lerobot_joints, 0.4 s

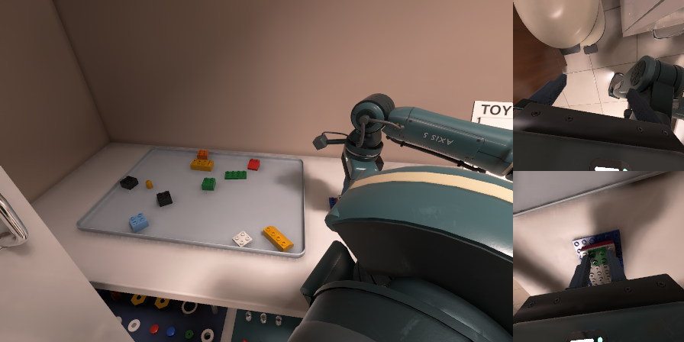R joints 94 124 -92 123 -91 93 -33, 189 -524 831, -1 0 -100, 52 -85 -1, 31. L joints -46 15 -3 125 1 -80 -160, 133 283 529, 0 13 -99, 13 -98 -13, 110. Torso joints 264. Base. Head -50 36. Camera 86 -67 1208, 52 -62 -58, -77 -64 0
{"right_j1.pos": 94.0, "right_j2.pos": 124.5, "right_j3.pos": -92.2, "right_j4.pos": 122.8, "right_j5.pos": -91.2, "right_j6.pos": 92.6, "right_j7.pos": -32.9, "right_grip.pos": 28, "left_j1.pos": -45.7, "left_j2.pos": 14.6, "left_j3.pos": -2.6, "left_j4.pos": 125.0, "left_j5.pos": 1.0, "left_j6.pos": -79.9, "left_j7.pos": -160.4, "left_grip.pos": 100, "t1.pos": 264.4, "forward.pos": 0.0, "left.pos": 0.0, "turn_left.pos": 0.0, "pan.pos": -49.9, "tilt.pos": 35.7}

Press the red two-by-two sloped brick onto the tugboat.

{"right_j1.pos": 93.2, "right_j2.pos": 118.3, "right_j3.pos": -87.9, "right_j4.pos": 119.3, "right_j5.pos": -88.8, "right_j6.pos": 95.4, "right_j7.pos": -36.6, "right_grip.pos": 28, "left_j1.pos": -45.6, "left_j2.pos": 14.6, "left_j3.pos": -2.7, "left_j4.pos": 124.9, "left_j5.pos": 1.0, "left_j6.pos": -79.9, "left_j7.pos": -160.4, "left_grip.pos": 100, "t1.pos": 264.7, "forward.pos": 0.0, "left.pos": 0.0, "turn_left.pos": 0.0, "pan.pos": -49.9, "tilt.pos": 35.8}
